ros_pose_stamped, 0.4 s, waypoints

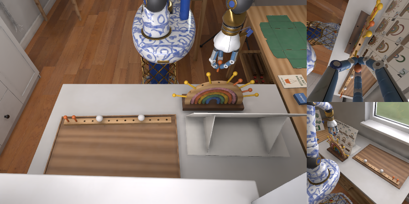R 404 260 278, 1 0 -100, 100 -6 1, 3, tips 0 -8 146, 7 4 146, -10 6 146. Base. Camera 992 50 836, -59 -6 -81, -4 100 -4
pose: {position: {x: 0.4036, y: 0.2602, z: 0.2785}, orientation: {x: 0.729, y: 0.685, z: 0.001, w: 0.004}}
gripper: {position: 0.0027}
thumb: {thumb_x: 0.0000, thumb_y: -0.0082, thumb_z: 0.1462}
index: {index_x: 0.0067, index_y: 0.0039, index_z: 0.1461}
middle: {middle_x: -0.0104, middle_y: 0.0063, middle_z: 0.1461}
base: {forward: 0.0000, left: 0.0000, turn_left: 0.000}

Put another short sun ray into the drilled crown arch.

pose: {position: {x: 0.4015, y: 0.2757, z: 0.2343}, orientation: {x: 0.693, y: 0.721, z: 0.005, w: -0.001}}
gripper: {position: 0.0000}
thumb: {thumb_x: 0.0000, thumb_y: -0.0016, thumb_z: 0.1430}
index: {index_x: -0.0016, index_y: -0.0009, index_z: 0.1409}
middle: {middle_x: -0.0010, middle_y: 0.0005, middle_z: 0.1405}
